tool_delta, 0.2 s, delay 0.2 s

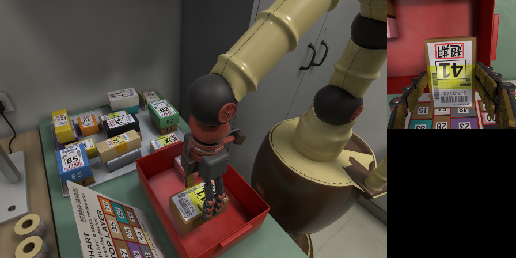R 38 476 311, -1 100 1, 53 1 -85, 80. Base. Camera 672, 3 65 76, 100 -5 0

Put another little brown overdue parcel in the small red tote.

R494525501499500500494 B500500500
